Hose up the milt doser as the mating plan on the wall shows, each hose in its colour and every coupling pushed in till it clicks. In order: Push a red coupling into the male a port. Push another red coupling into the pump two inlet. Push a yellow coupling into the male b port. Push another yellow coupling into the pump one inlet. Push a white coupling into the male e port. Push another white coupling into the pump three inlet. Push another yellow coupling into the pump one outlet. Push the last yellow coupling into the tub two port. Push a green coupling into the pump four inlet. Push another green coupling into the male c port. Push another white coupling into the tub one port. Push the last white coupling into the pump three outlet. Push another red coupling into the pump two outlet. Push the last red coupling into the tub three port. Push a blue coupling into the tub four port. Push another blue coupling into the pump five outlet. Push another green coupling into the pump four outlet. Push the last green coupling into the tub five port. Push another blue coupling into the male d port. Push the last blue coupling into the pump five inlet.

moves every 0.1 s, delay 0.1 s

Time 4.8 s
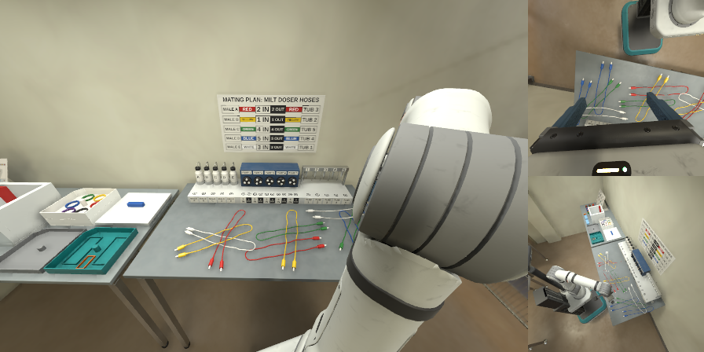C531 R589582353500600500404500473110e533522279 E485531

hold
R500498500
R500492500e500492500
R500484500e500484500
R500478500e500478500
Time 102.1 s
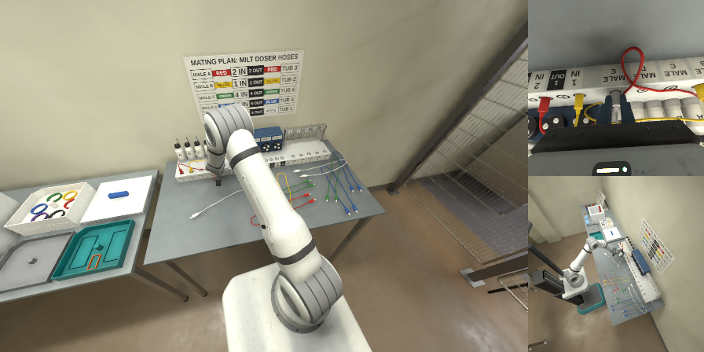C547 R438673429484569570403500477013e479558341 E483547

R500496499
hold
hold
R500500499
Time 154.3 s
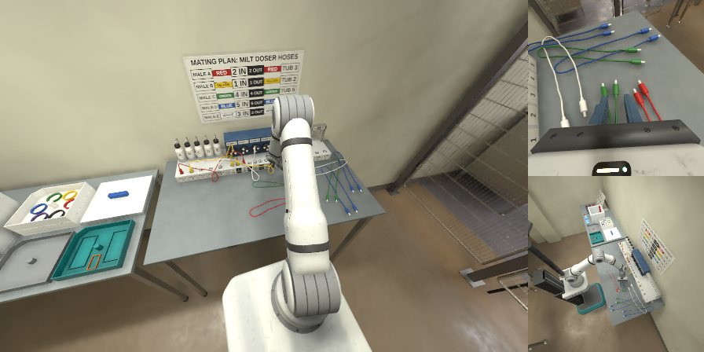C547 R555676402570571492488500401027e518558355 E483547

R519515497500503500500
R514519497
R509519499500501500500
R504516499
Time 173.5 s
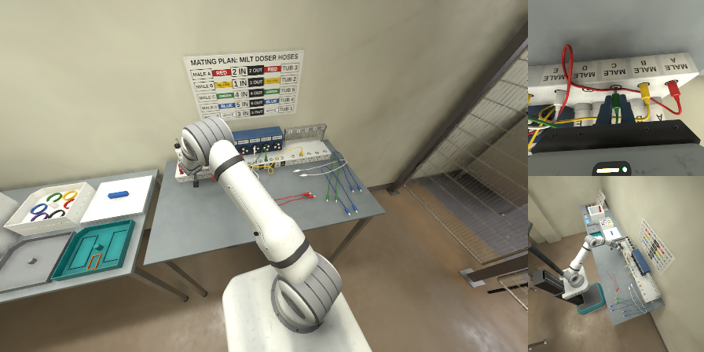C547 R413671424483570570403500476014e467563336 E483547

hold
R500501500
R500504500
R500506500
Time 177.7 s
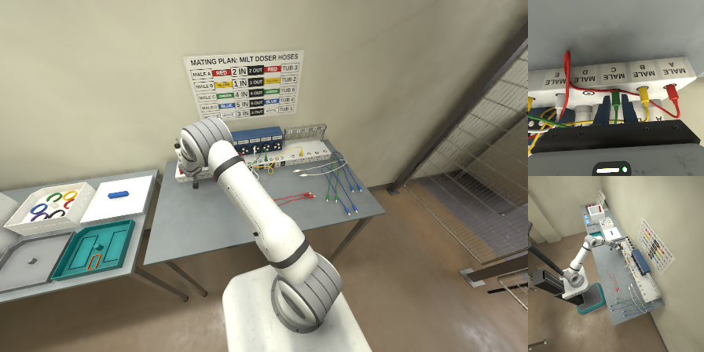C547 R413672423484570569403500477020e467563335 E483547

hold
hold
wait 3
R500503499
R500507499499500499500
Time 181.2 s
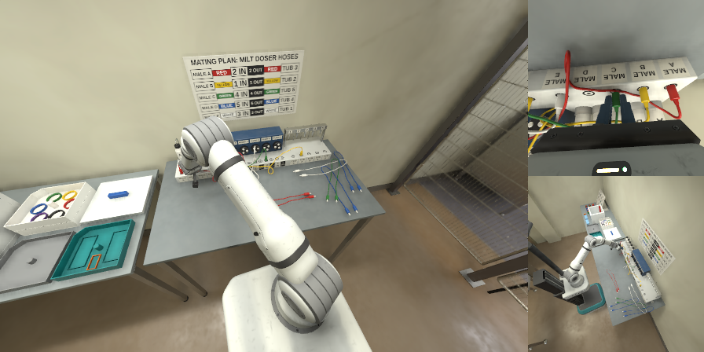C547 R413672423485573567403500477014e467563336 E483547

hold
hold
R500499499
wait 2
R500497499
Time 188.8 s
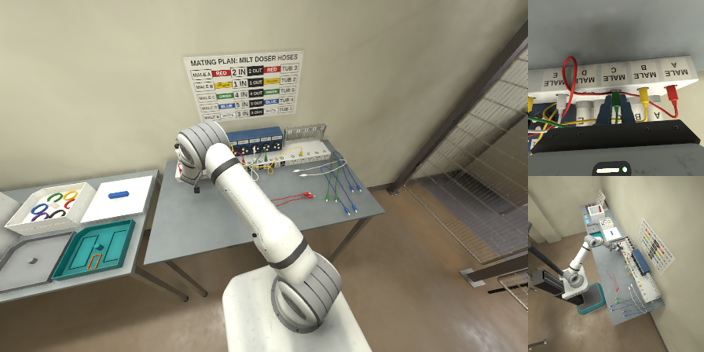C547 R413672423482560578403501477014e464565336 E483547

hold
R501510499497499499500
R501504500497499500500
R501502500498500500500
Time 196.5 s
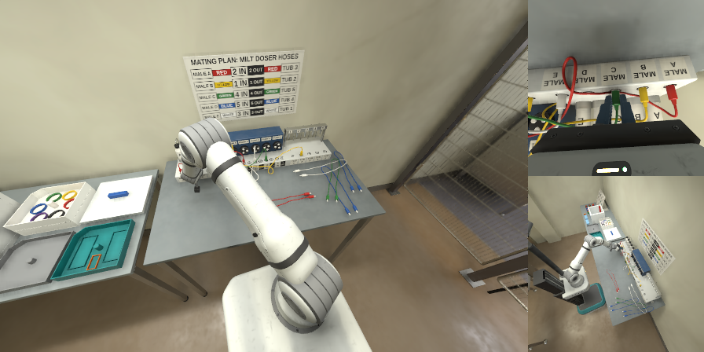C547 R413671422482561577403500477014e466564334 E483547

hold
R500497500
hold
hold
hold
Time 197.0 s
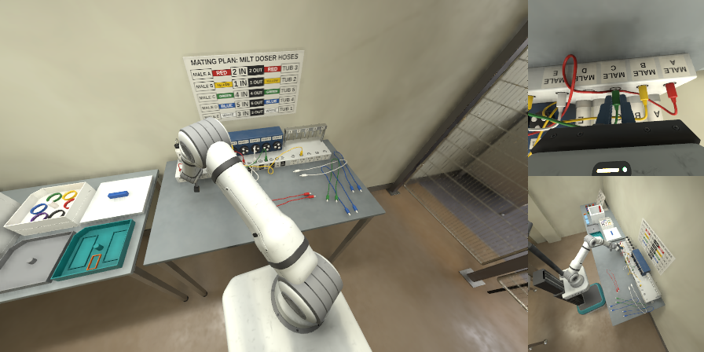C547 R413671422482561577403500477014e466564334 E483547

hold
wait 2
R501502500
hold
hold
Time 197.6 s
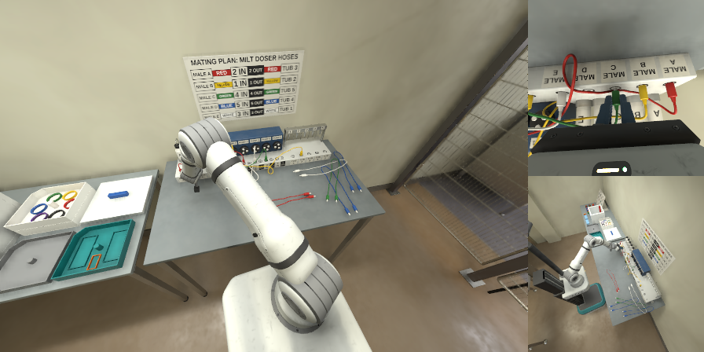C547 R413671423482560578403500477014e465564335 E483547

R501499500
R501496500
R501492500
R501489500
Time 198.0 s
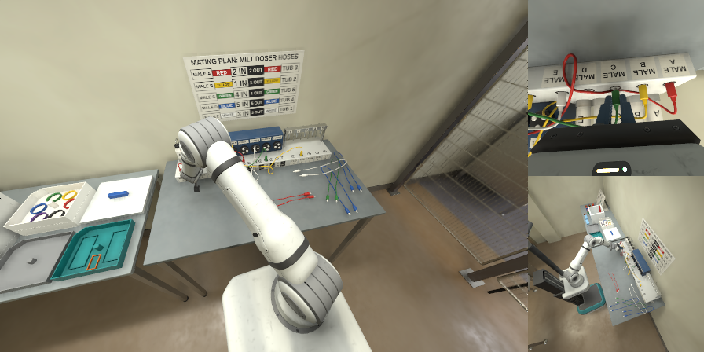C547 R413670422482561577403500477014e466563334 E483547

R500492500
R499497500
R499502499
R500506499
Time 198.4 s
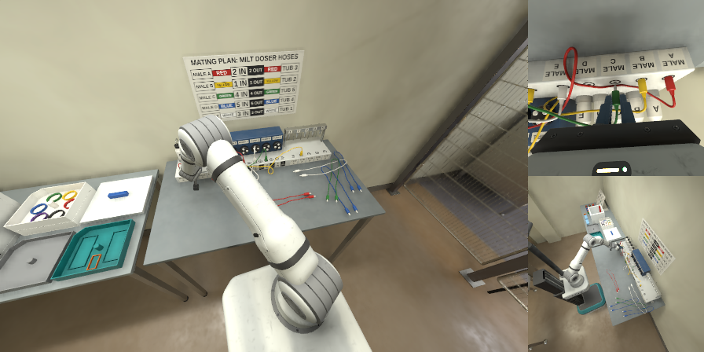C547 R413667422482561577403500477014e467561333 E483547

R500508500
R500508500
R501506500
R501507500499500499500
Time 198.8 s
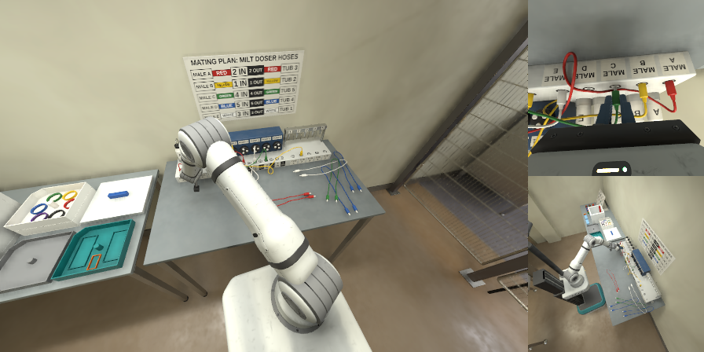C547 R413670423482560578403500477014e466563334 E483547

R501507499
hold
R501505499
hold
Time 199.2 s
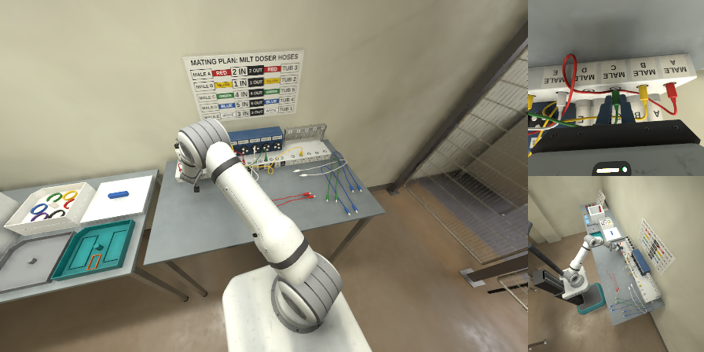C547 R413671423482560578403501477014e465564335 E483547

hold
R501507499
R501510499498500499500
R502513499
R502515499497500499500
R502516499
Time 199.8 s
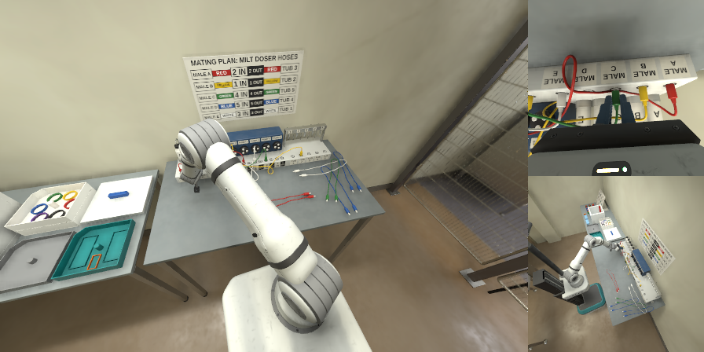C547 R413671423482560578403501477014e465565335 E483547

R502515499496500498500
R502514499
R502512498
hold
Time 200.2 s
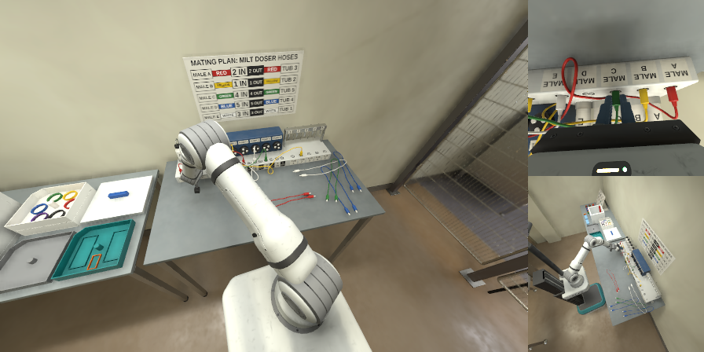C547 R413672423482560578403501477014e464565336 E483547

hold
R502505499498500500500
R501499499499500501500
R501497500
hold
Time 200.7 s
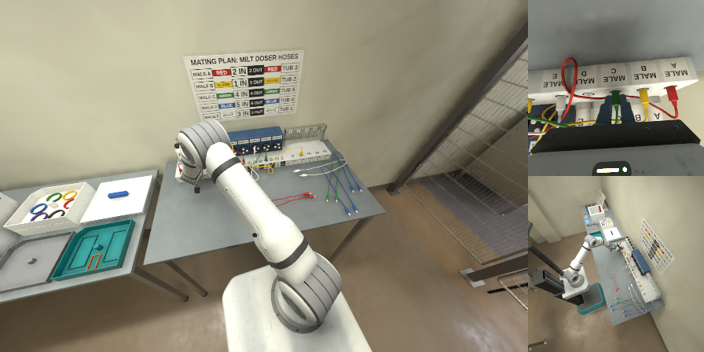C547 R413672422482560578403500477014e465565335 E483547

hold
R501501499
R501503499501500500510
R501504499501500500508
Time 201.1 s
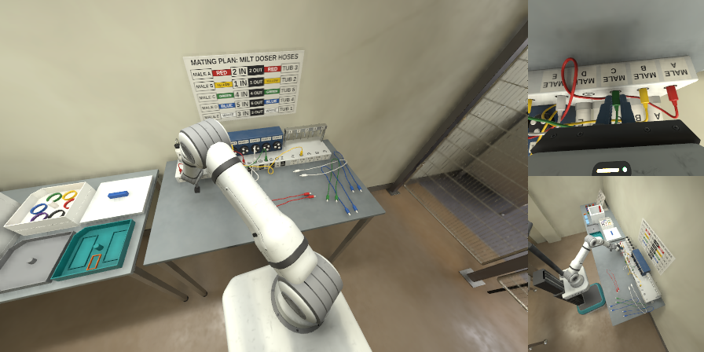C547 R413672423481561577403500477014e465565335 E483547

hold
hold
R500499498
R502492489
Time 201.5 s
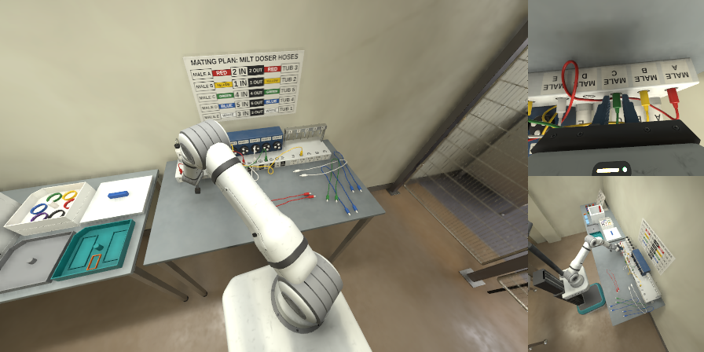C547 R413673422481560578403500477022e465565335 E483547

R505482480500500500506
R510466472
R516455471
R530454475499501501500
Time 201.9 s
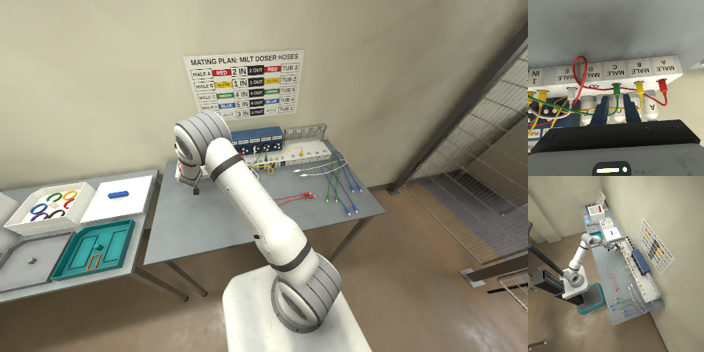C547 R416664414481560578403500477028e467557330 E483547

R545461481496503503500
R557472489489506508500
R562481495483509514500
R563489499478512518500
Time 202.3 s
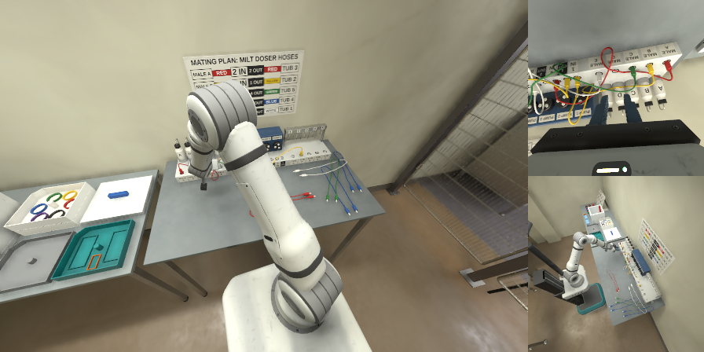C547 R435649407480566573402490483028e482539321 E483547

R562494501475513519500
R562498503474515519500
R562500504475516520500
R563503505476517519500
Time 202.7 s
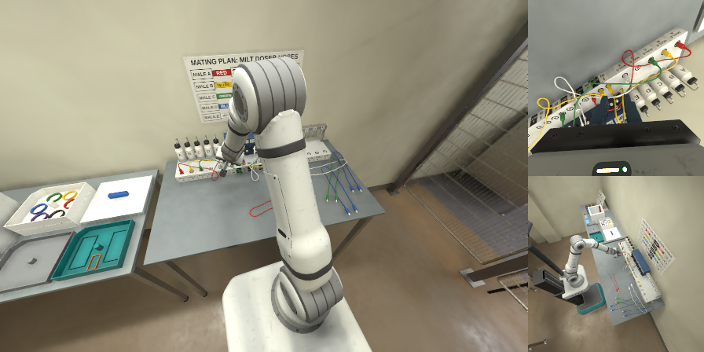C547 R460646408472581551408462510028e501531320 E483547

R563504506476517519500
R564506507475517518500
R564506509475517517500
R564508509474517515500
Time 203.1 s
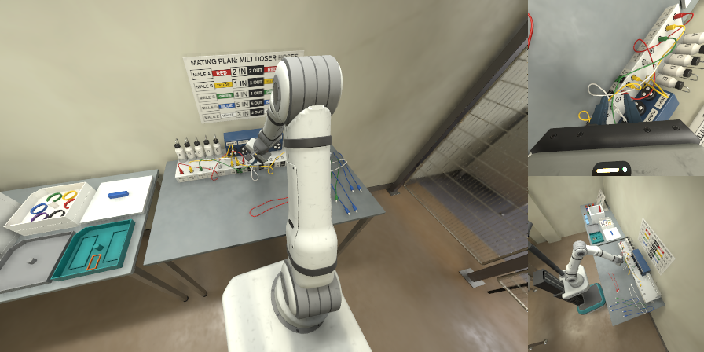C547 R486648410459586530428449547028e517531326 E483547

R563508509474517515500
R563510509474515514500
R563511509474514513500
R563513510474512512500
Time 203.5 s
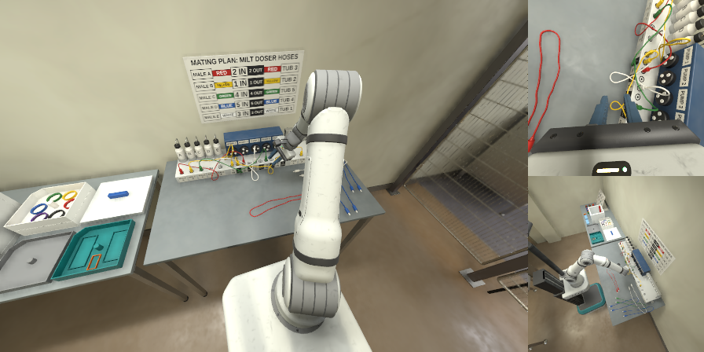C547 R512652414446584509452461579028e532539338 E483547

R562515510474511510500
R562517510476509508500
R561519510479508507500
R561522510484508505500
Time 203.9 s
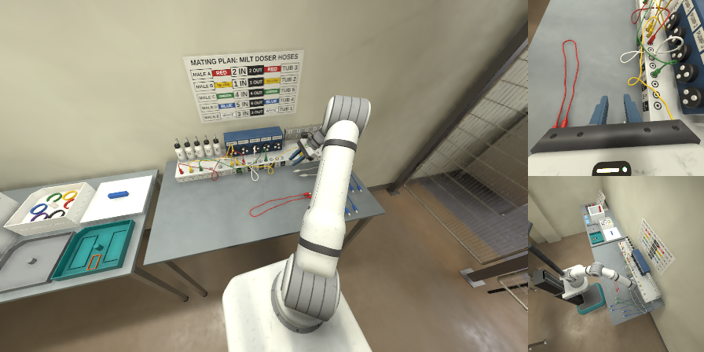C547 R534657418436576492468484593028e550557352 E483547

R559525510489508502500
R552529509494507501500
R543531508498506500500
R528528506500504500500
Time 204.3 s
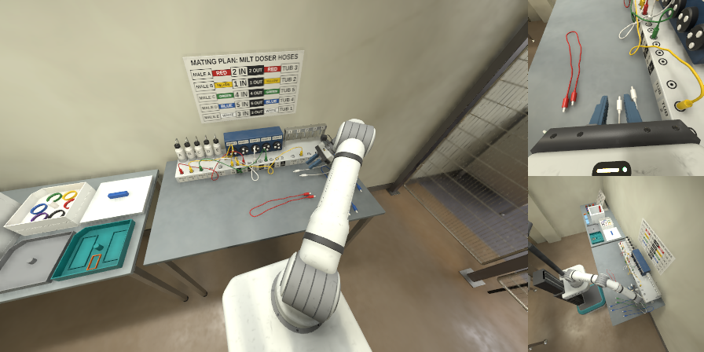C547 R561669423431571486480500598028e565578359 E483547

R513521503
R503512501501501499500
hold
hold
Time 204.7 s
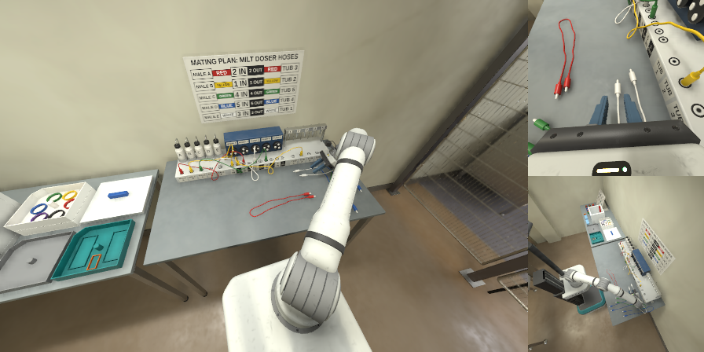C547 R567676424431571488483500599028e570588360 E483547

R500499500500500500500
hold
R496501500
R489503500500501500500
R482507500500502500500
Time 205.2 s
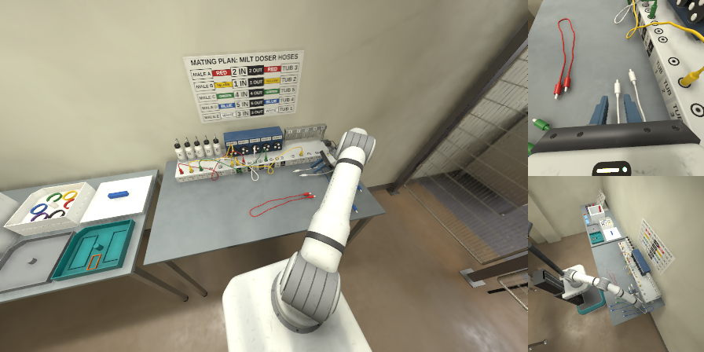C547 R566676424431571488483500599028e570587360 E483547

R479512499500503500500
R481517499
R487520500
R493519500500501500500
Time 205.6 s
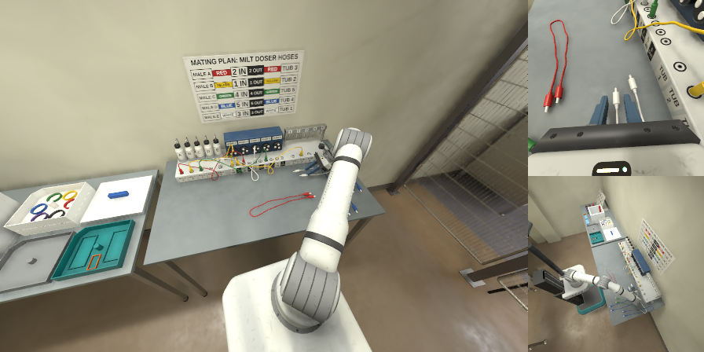C547 R558681424430571491487500599028e566586361 E483547

R498514500
R499508500
hold
hold
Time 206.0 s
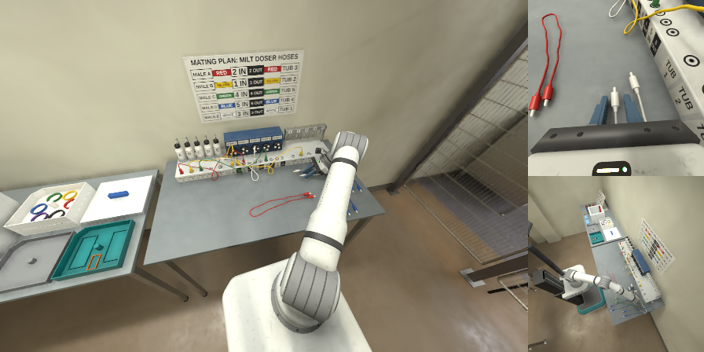C547 R557687424430571491487500599028e566589362 E483547

hold
R500502500500500500472
hold
hold
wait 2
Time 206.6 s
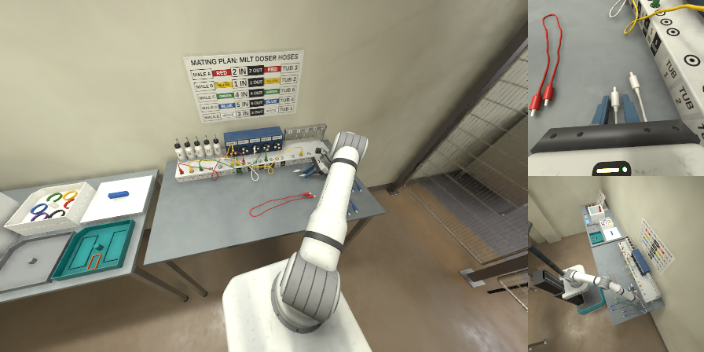C547 R557687424430571491487500599019e566589363 E483547

hold
hold
hold
R499488501502500499500
R500473501503500499500
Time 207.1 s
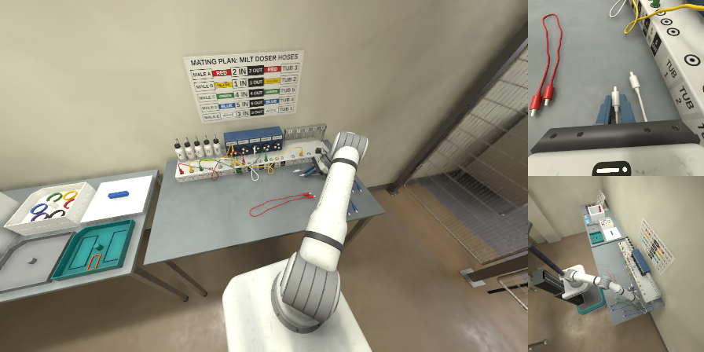C547 R557687424430571491487500599014e566589363 E483547

R504456499504501498500
R509449496504501497500
R517446494505501495500
R522448491505501493500
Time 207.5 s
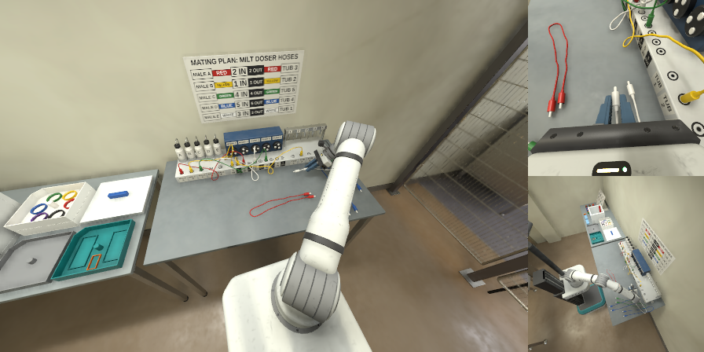C547 R558672424432573495488495599014e565576358 E483547

R526450490505501491500
R526451490506500489500
R527451490506499487500
R526450490507499486500
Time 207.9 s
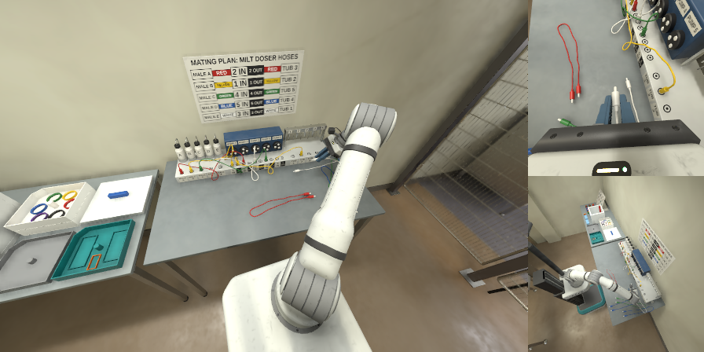C547 R568651420442581503488488599014e564558347 E483547

R525449491507499485500
R524456492506498485500
R521491492501497488500
R519518494497497491500
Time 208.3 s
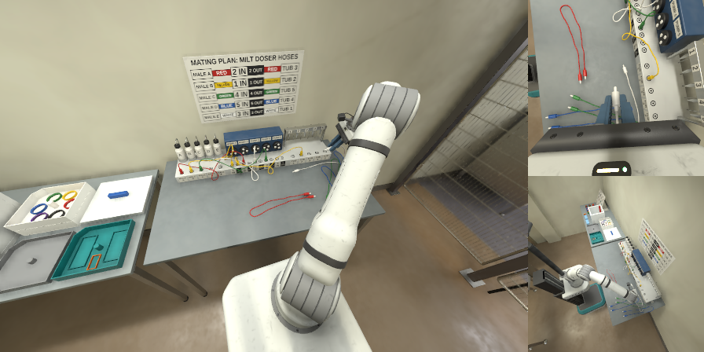C547 R579631417459591510483482597014e560544335 E483547

R517477496503498488500
R514409496514498482500
R509410491514497482500
R508480493502496488500
